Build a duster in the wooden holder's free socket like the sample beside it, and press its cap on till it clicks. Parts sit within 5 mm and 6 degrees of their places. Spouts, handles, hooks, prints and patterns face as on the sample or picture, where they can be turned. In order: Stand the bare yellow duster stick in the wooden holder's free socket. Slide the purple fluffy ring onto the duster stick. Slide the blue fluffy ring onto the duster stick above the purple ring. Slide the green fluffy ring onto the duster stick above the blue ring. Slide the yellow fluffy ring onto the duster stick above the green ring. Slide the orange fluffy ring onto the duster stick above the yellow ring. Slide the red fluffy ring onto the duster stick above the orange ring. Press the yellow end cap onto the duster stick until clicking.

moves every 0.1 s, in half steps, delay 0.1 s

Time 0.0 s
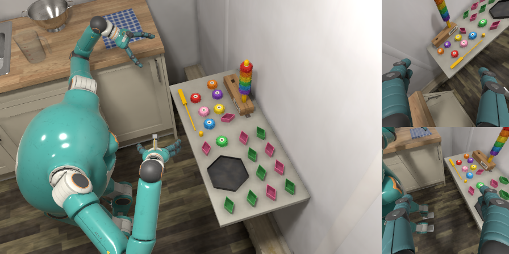C552 R454764437498559581600502501126t500425646i512574647m488574647e437776334 L433760571575566500465541416126t500575645i512426647m488426647e345780588

hold
R500492500e497488497 L500492500
R497472500500500497500e490462493 L497474500500500497500e517492502
R496452499e483440492 L494456500e526482505
R497444500500500497500e479432494 L494446500500500497500e523468505
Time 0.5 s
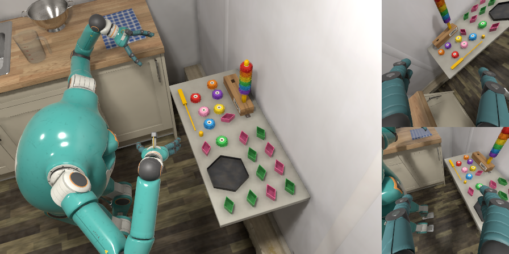C552 R454758437499559581600500501126t500425646i512574647m488574647e436768333 L432755571576564500465542416126t500575645i512426647m488426647e348778588

R499452501e477438498 L499450499e514460505
R500464500e476452500 L503462500e509462502
R504484498500500503500e475468501 L504480501500500503500e503472500
R508504500500500506500 L506500503500500506500e503490500
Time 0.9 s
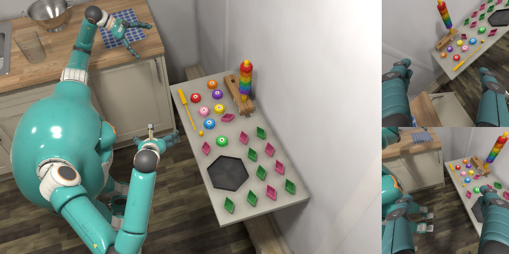C552 R454750437499559581600500501126t500425646i512574647m488574647e431757333 L432746571576565500465542416126t500575645i512426647m488426647e350771589

L504508501
R501506501
hold
L499496499
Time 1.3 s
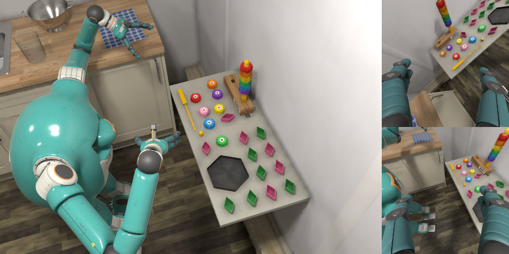C552 R455751437498559581600502501126t500425646i512574647m488574647e430758333 L433748571575566500464541416126t500575645i512426647m488426647e351770589

B502499500
B509493500
B520485500
B530478500
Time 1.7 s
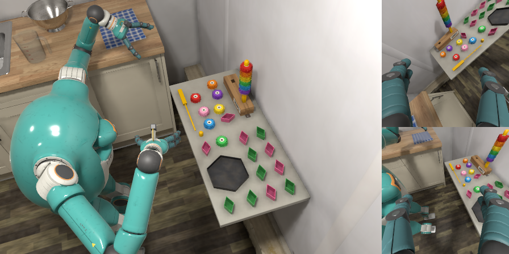C552 R457751436498559581600502501126t500425646i512574647m488574647e434758331 L436747569576566500465541416126t500575645i512426647m488426647e355770586

B534476499
B530479499
B519487500
hold
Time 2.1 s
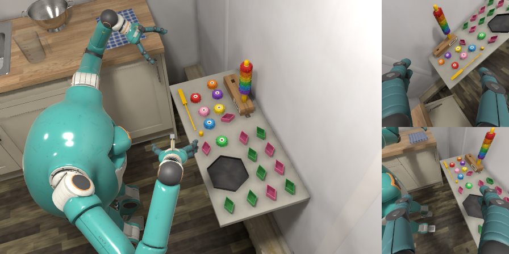C552 R473752426498558581600503501126t500425646i512574647m488574647e447758323 L451747559575566500464541416126t500575645i512426647m488426647e368770578

hold
hold
hold
hold
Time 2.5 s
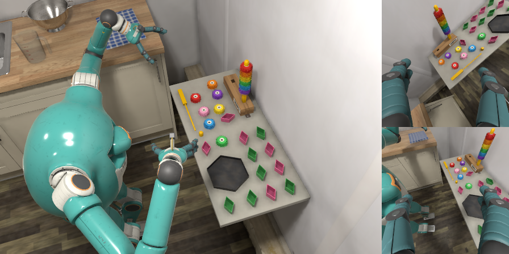C552 R471751427498559581600502501126t500425646i512574647m488574647e447758323 L449747561575566500464541416126t500575645i512426647m488426647e367770578

hold
hold
L508506494500504503500t500497500i500503500m500503500
L524514486500508506500t500489500i500511500m500511500
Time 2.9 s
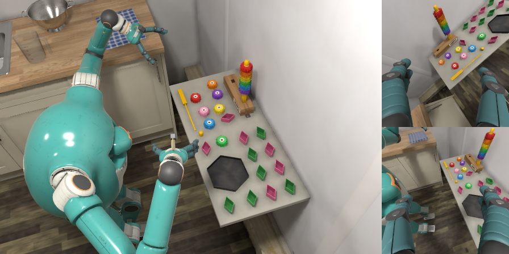C552 R471751427498559581600502501126t500425646i512574647m488574647e447758323 L450748560575566499463541416126t500575646i512427647m488427647e368770579

L546526471500516508500t500488500i500512500m500512500
L562538459499524513500t500489500i500511500m500511500
L570548451501528517500t500492500i500511500m500511500
L574556446502532518500t500494500i500511500m500511500
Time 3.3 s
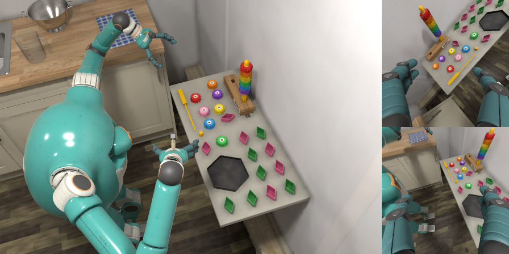C552 R471751427498559581600502501126t500425646i512574647m488574647e447758323 L462756552567573488447536423103t500561646i512441647m488441647e373764581

L570564442504534520500t500495500i500511500m500511500
L563570441505532521500t500494500i500511500m500511500
L553572448507528522500t500493500i500511500m500511500
L545572454508526521500t500492500i500511500m500511500
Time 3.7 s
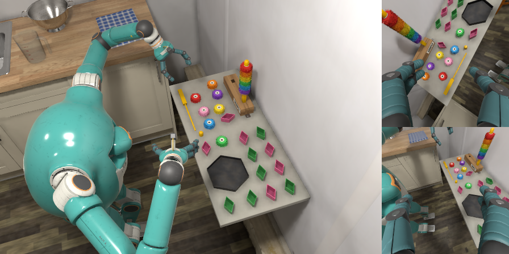C552 R471751427498559581600502501126t500425646i512574647m488574647e447758323 L475771539550583478426529439083t500554646i512454647m488454647e384751583

L533570465509524519500t500492500i500511500m500511500e545412498
Re504504501 L523566478509518519500t500491500i500512500m500512500e548452495
L518564484511516518500t500491500i500512500m500512500e558526496
L518570489512518519500t500491500i500512500m500512500e566562493
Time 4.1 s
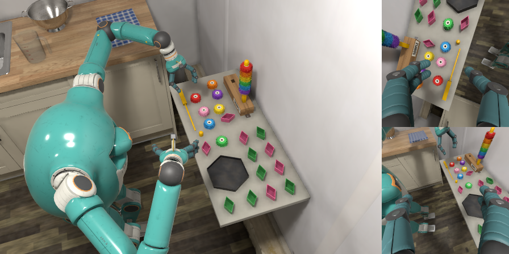C552 R471751427498559581600502501126t500425646i512574647m488574647e447758323 L480785534535591478414521453060t500544646i512467647m488467647e395743582

L511592500515518525500t500490500i500513500m500513500e566566488
L501600514521518527500t500489500i500512500m500512500
L491598530524516527500t500488500i500506500m500506500
L483590547522510526500t500487499i500504499m500504499
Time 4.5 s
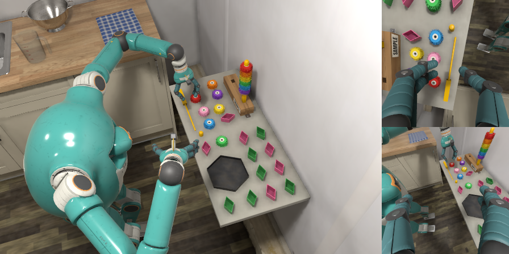C552 R471751427498559581600502501126t500425646i512574647m488574647e447758323 L480806537514598488406509467034t500532646i512480647m488480647e407755579

L475584556519506523500t500490499
L479570546515504516500t500492498i500508498m500508498
L487556529510504510500t500496500i500501500m500501500
L495542512t500495498i500503499m500503499
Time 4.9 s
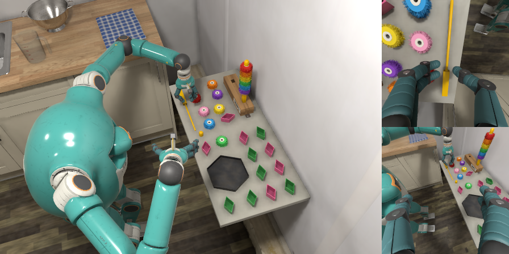C552 R471751427498559581600502501126t500425646i512574647m488574647e447758323 L476822546500600499404500472019t500521645i512485646m488485646e408759578

L499528504t500501501i500497501m500497501
L499518501t500498500i500501500m500501500
L500512500t500493499i500505499m500505499
Lt500500501i500499501m500499501
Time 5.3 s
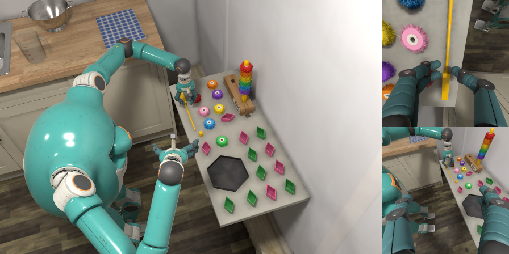C552 R471751427498559581600502501126t500425646i512574647m488574647e447758323 L475826547500600500404500472017t500519645i512485646m488485646e408761578

L500502500t500501501i500497501m500497501
Lt500503501
hold
Li500499500m500499500
Le498518496
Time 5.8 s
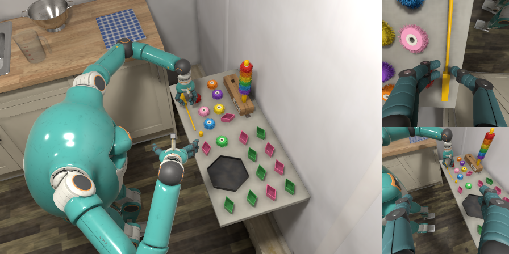C552 R471751427498559581600502501126t500425646i512574647m488574647e447758323 L475827547500600500404500472020t500519645i512482647m488482647e408761578

Le495542490
Le495558485
Le495560482
Le498560479
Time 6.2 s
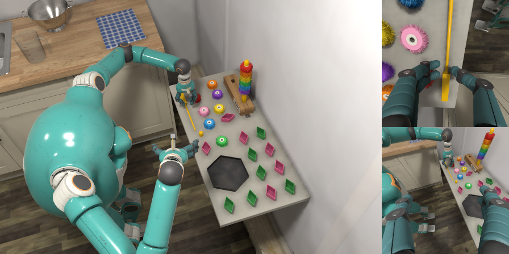C552 R471751427498559581600502501126t500425646i512574647m488574647e447758323 L475826547500600500404500472020t500519645i512482647m488482647e406772575

Le499562475
Le502556474
R500500500
hold
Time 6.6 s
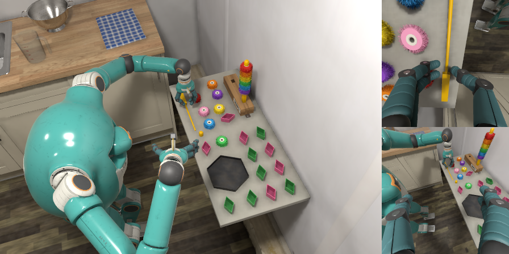C552 R471751427498559581600502501126t500425646i512574647m488574647e447758323 L475827547500600499404500472020t500519645i512482647m488482647e406782571

hold
L500500500
hold
L500502500
L499510501
L497520503e494494503
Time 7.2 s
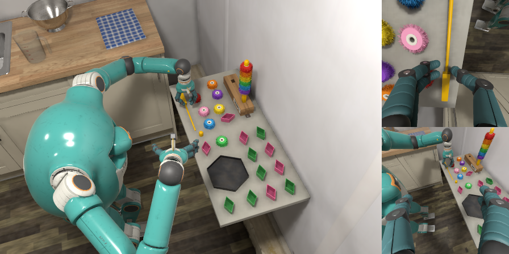C552 R471751427498559581600502501126t500425646i512574647m488574647e447758323 L475827547500600500404500472020t500519645i512482647m488482647e406782571

L496534502e490492507
L494540503
L496542502
L499530501t500495500i500505500m500505500
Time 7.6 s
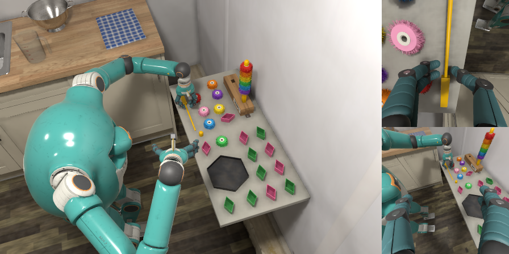C552 R471752427498559581600502501126t500425646i512574647m488574647e447758323 L474834548500600500404500472020t500519645i512482647m488482647e404782572

L499520499
L500510500t500495500i500505500m500505500
Lt500495500i500505500m500505500
Lt500495500i500505500m500505500
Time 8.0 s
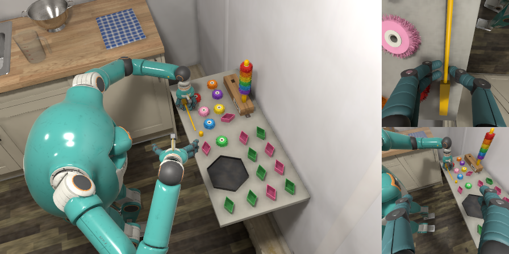C552 R471751427498559581600502501126t500425646i512574647m488574647e447758323 L474837547501600500404501472011t500515645i512487647m488486647e404783571

Lt500495500i500505500m500505500
Lt500495500i500506500m500505500
Lt500498499i500502499m500502499
L500500500t500491496i500507497m500507497
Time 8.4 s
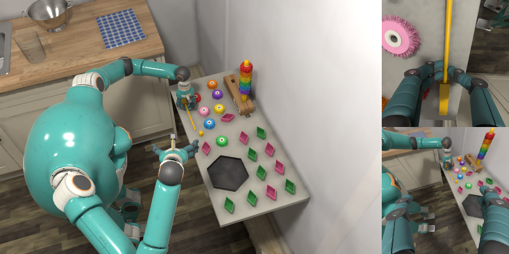C552 R471751427498559581600502501126t500425646i512574647m488574647e447758323 L474837547500600500404500472004t500512646i512490648m488490647e404783571

L499490501500498497500t500484492i500511494m500512494
L500470503497494492500t500480490i500514493m500515493
L504442504492488485500t500482490i500514493
L510426507489484479500t500482491e472482515
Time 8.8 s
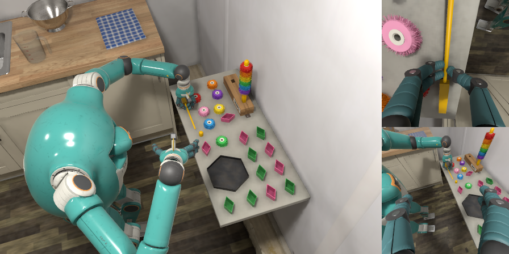C552 R471751427498559581600502501126t500425646i512574647m488574647e447758323 L475833548504600498405504469001t500510645i512491646m488491647e401781573

L518428513488480475500i500514494m500515493e471488511
L522438518485478472500e469496507
L528448520485478472500
L531458523485478472500
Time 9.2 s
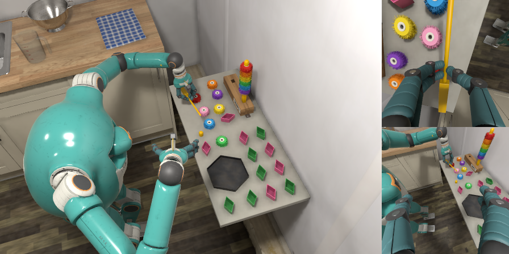C552 R471751427498559581600502501126t500425646i512574647m488574647e447758323 L479818550524597490413517454001t500510645i512491646m488491647e395779575

L536462525485478472500
L536468525485478472500
L536470525485478472500
L536472525485478472500
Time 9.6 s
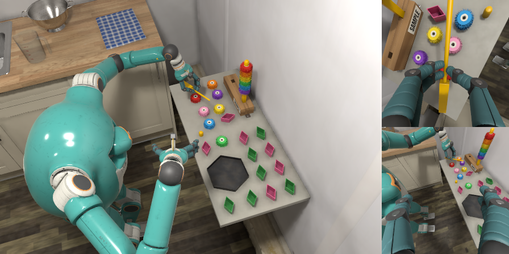C552 R471751427498559581600502501126t500425646i512574647m488574647e447758323 L487810556545588485426527438001t500510645i512491646m488491647e391783574

L536472525486478471500
L536472525486476471500e494534480
L536472525485476472500
L538472524485478472500
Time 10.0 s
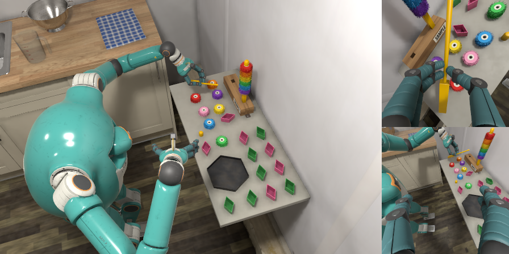C552 R471751427498559581600502501126t500425646i512574647m488574647e447758323 L496804561565575485445533424001t500510645i512491646m488491647e389789570

L538474524486478471500
L538472524486478471500
L538472524485478472500
L538472527485478472500
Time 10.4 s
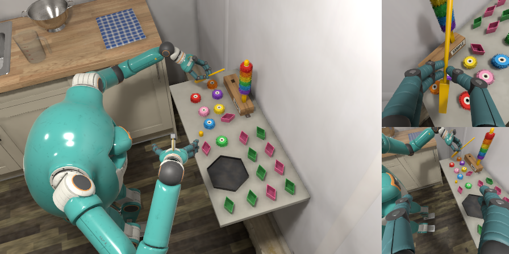C552 R471751427498559581600502501126t500425646i512574647m488574647e447758323 L504797566581558490465533412001t500510645i512491646m488491647e390796566

L539472525485476472500e520536467
L538472524486476471500e525538464
L538474524486478471500e527536462
L539476523485478472500
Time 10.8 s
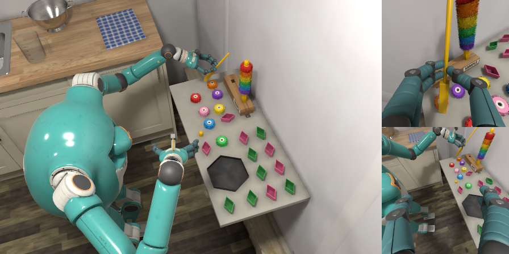C552 R471751427498559581600502501126t500425646i512574647m488574647e447758323 L513791572592540499487528405001t500510645i512491647m488491647e395803559

L541474524485476472500
L539478523486476474500
L543482521485478472500
L546488521486478471500
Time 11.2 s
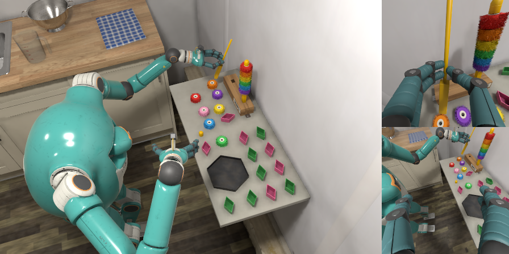C552 R471751427498559581600502501126t500425646i512574647m488574647e447758323 L522785577597521511508517402001t500510645i512491647m488491647e403809549

L547498519486478474500
L543506515486480476500
L536512511491484481500
L526516507494488486500
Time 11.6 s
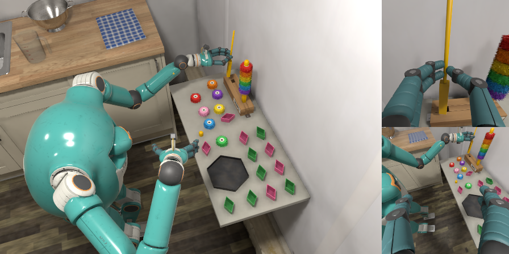C552 R471751427498559581600502501126t500425646i512574647m488574647e447758323 L531785581597504524524504403001t500510645i512491647m488491646e413812538

L516518504495492493500
L509516502498496496500
L503514503
L500510500
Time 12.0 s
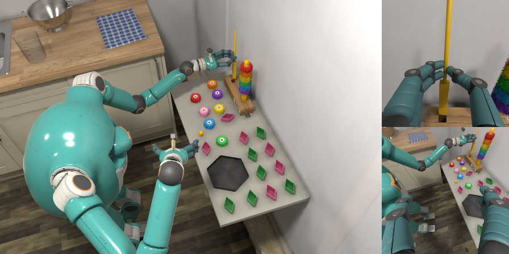C552 R471751427498559581600502501126t500425646i512574647m488574647e447758323 L535788582596499529529501404001t500510645i512491647m488491647e415813535

hold
hold
hold
L499506499499496501500
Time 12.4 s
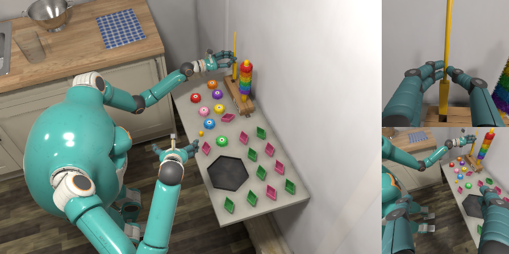C552 R471751427498559581600502501126t500425646i512574647m488574647e447758323 L535789582596499529529501404001t500510645i512491647m488491646e415813535

L496514496499490501500
L494518495499488501500e519514444
L495518493499488501500e520512443
L498516496e514506461
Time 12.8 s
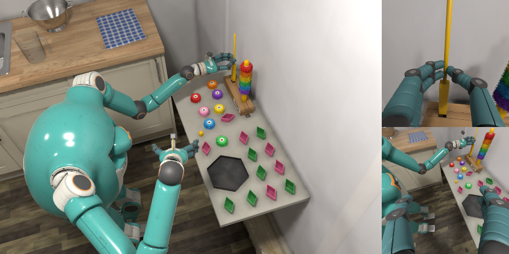C552 R471751427498559581600502501126t500425646i512574647m488574647e447758323 L534792581593501536536500407001t500510645i512491647m488491646e418816525

L499518499e505504480
L499514501e502502489
L500516500t500483492i500515493e502502491
hold
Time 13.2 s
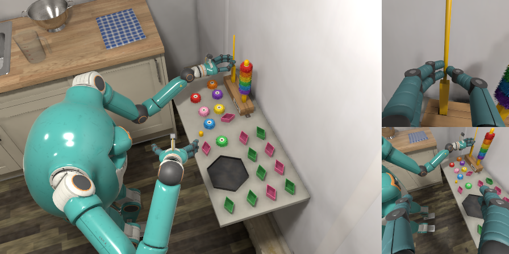C552 R471751427498559581600502501126t500425646i512574647m488574647e447758323 L533794581593500537537500407001t500510645i512491647m488491646e419816522

L501516501
hold
hold
L501508499500498503500
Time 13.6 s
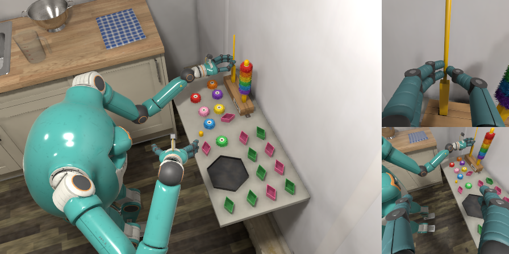C552 R471751427498559581600502501126t500425646i512574647m488574647e447758323 L533794581593499537537500407001t500510645i512491647m488491646e419816522

L501502499
L503500500501498501500
Le509498484
L500506500500498500500
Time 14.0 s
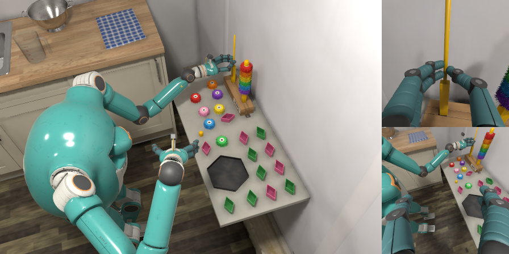C552 R471751427498559581600502501126t500425646i512574647m488574647e447758323 L533793581592500538538501408001t500510645i512491647m488491646e420816520

L501510499
L500514500
L500516500
hold
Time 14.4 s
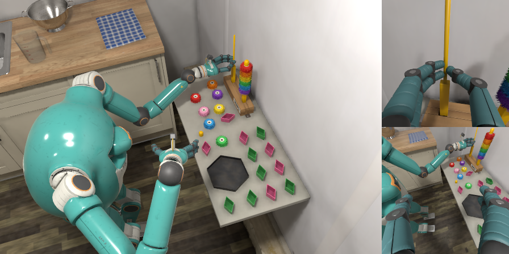C552 R471751427498559581600502501126t500425646i512574647m488574647e447758323 L533794581592499539539501408001t500510645i512491647m488491646e420816519

L503516500
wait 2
L501508499500504503500
L501502499501506501500
L501500501503506500500
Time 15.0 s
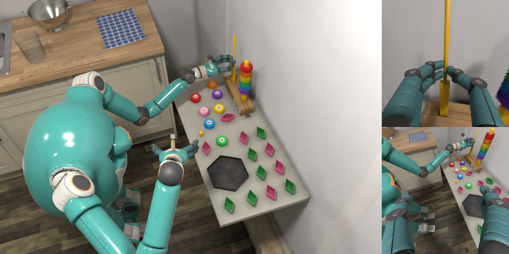C552 R471751427498559581600502501126t500425646i512574647m488574647e447758323 L533794581593499538538502407001t500510645i512491647m488491646e420816520

L501500501503506500500
L500504500
L500508500
L501512499500502500500
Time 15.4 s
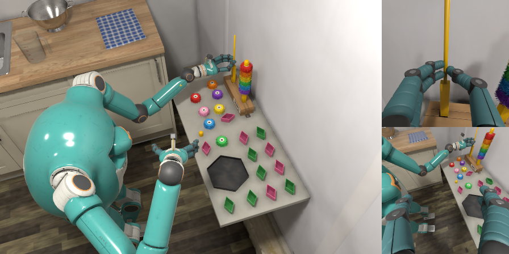C552 R471751427498559581600502501126t500425646i512574647m488574647e447758323 L534794581594498535535503406001t500510645i512491647m488491646e418816523

L500516500
hold
hold
hold
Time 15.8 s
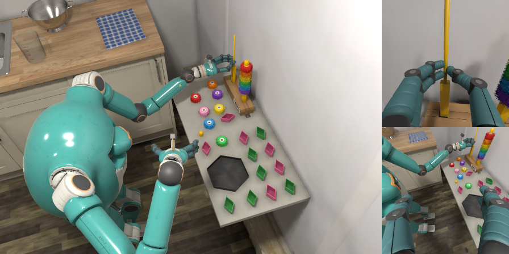C552 R471751427498559581600502501126t500425646i512574647m488574647e447758323 L533794581594497534534503406001t500510645i512491647m488491646e417816525

L500508500500498503500
L500502500
L500500500500498500500
hold
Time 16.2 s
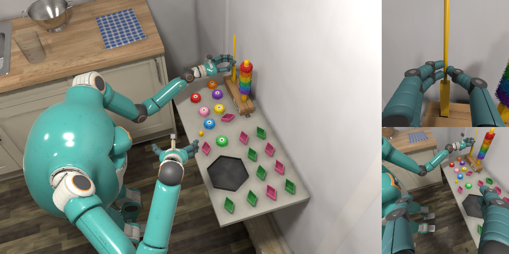C552 R471751427498559581600502501126t500425646i512574647m488574647e447758323 L533794581593497535536503407001t500510645i512491647m488492646e418816523

L500506500
L500510500
L500514500
L500516500
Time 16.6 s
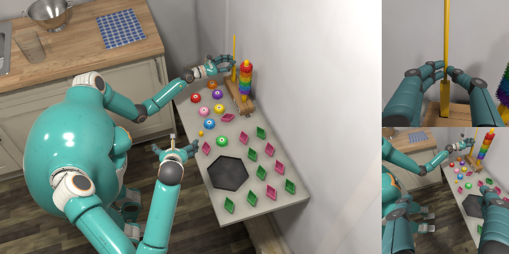C552 R471751427498559581600502501126t500425646i512574647m488574647e447758323 L533794581593496536536503407001t500510645i512491647m488491646e417816523

L501518501
hold
Li500516492
L501516499
hold
L500510500
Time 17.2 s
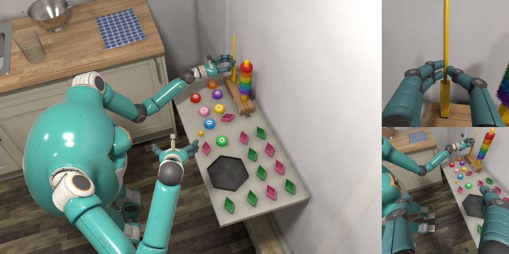C552 R471751427498559581600502501126t500425646i512574647m488574647e447758323 L533794581593495536536503407001t500510645i512491647m488491646e417816524

L500504500497498506500
L500498500496498504500e516498480
L501492499496500504500e516498482
L500490500497500503500e512496490
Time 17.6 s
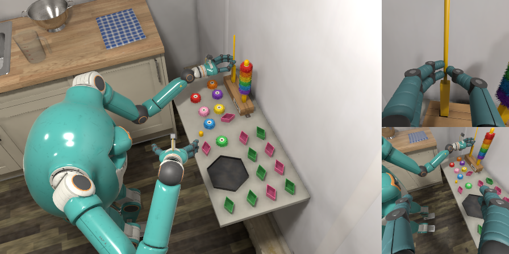C552 R471751427498559581600502501126t500425646i512574647m488574647e447758323 L533793581593498537537502407001t500510645i512491647m488492646e420816521

L500488500e508496494
Le503498497
hold
hold
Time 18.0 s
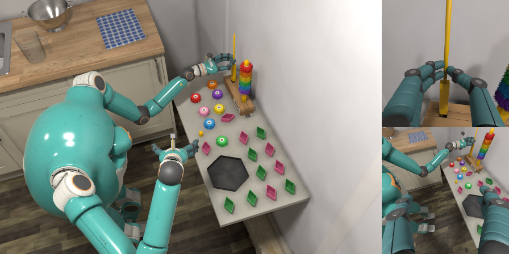C552 R471751427498559581600502501126t500425646i512574647m488574647e447758323 L533792581593500537537502407001t500510645i512491646m488491646e421816520

hold
hold
hold
L499504501499502501500
L499506501499504501500
